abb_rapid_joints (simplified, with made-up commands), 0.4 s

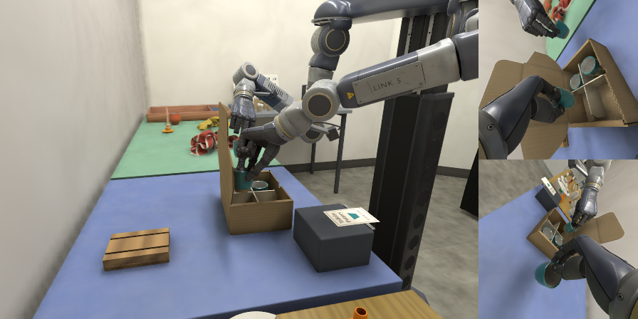R joints 27 13 -4 112 45 -106 -77, 422 -213 136, 26 -2 -96, 33 94 8, 0, tips 15 41 124, 23 54 125, 6 51 125, -11 43 55, -22 42 51. L joints 33 83 -110 88 93 -20 -52, 537 3 128, 48 -10 -87, 5 99 -9, 1, tips 15 -38 124, 24 -52 125, 6 -57 125, -10 -42 56, -22 -42 51. Torso joints 579. Base. Camera 868 531 374, -48 -82 -32, -86 51 -1
T_ROB_R: MoveAbsJ [26.7,13.3,-4.0,111.8,45.1,-105.8,-77.1], v10, fine, tool0;
T_ROB_R: g_MoveTo 0.0;
T_ROB_R: Set_thumb [15.1,41.4,124.4];
T_ROB_R: Set_index [22.9,54.1,125.2];
T_ROB_R: Set_middle [5.5,51.4,125.2];
T_ROB_R: Set_ring [-10.5,42.9,55.5];
T_ROB_R: Set_little [-22.2,41.5,50.5];
T_ROB_L: MoveAbsJ [32.7,82.7,-110.1,88.2,93.2,-20.1,-51.9], v10, fine, tool0;
T_ROB_L: g_MoveTo 0.9;
T_ROB_L: Set_thumb [14.5,-38.4,123.8];
T_ROB_L: Set_index [23.7,-52.2,125.4];
T_ROB_L: Set_middle [5.8,-56.5,124.6];
T_ROB_L: Set_ring [-10.4,-42.5,56.0];
T_ROB_L: Set_little [-22.0,-41.9,50.7];
Set_torso [579.0];
Set_base [0.0,0.0,0.0];

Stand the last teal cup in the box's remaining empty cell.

T_ROB_R: MoveAbsJ [26.7,13.4,-4.0,111.9,45.1,-105.9,-77.0], v10, fine, tool0;
T_ROB_R: g_MoveTo 0.4;
T_ROB_R: Set_thumb [15.4,57.7,118.2];
T_ROB_R: Set_index [21.9,46.8,122.5];
T_ROB_R: Set_middle [5.1,43.7,121.4];
T_ROB_R: Set_ring [-10.7,43.2,55.3];
T_ROB_R: Set_little [-21.8,41.5,50.4];
T_ROB_L: MoveAbsJ [32.3,73.2,-109.6,81.1,98.2,-20.3,-64.0], v150, fine, tool0;
T_ROB_L: g_MoveTo 0.0;
T_ROB_L: Set_thumb [17.1,-52.7,118.6];
T_ROB_L: Set_index [21.4,-44.9,122.6];
T_ROB_L: Set_middle [5.3,-48.9,120.9];
T_ROB_L: Set_ring [-10.6,-42.7,55.8];
T_ROB_L: Set_little [-21.6,-41.9,50.6];
Set_base [0.0,0.1,0.0];
